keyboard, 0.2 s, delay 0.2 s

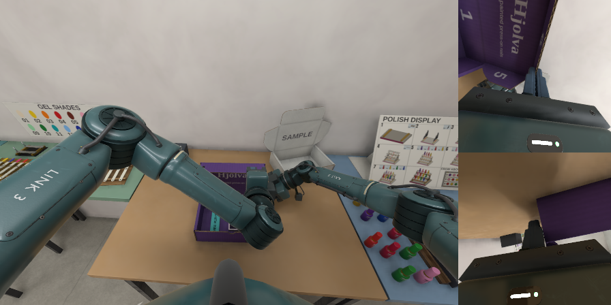R 104 571 426, -78 62 0, -4 -4 -100, 0. L 68 382 365, 4 30 95, 0 -96 30, 2. Base. Head 0 40. Camera 1433, 0 64 77, 100 0 0

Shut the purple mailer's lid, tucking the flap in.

L> a1 f13 s9 k2 z38
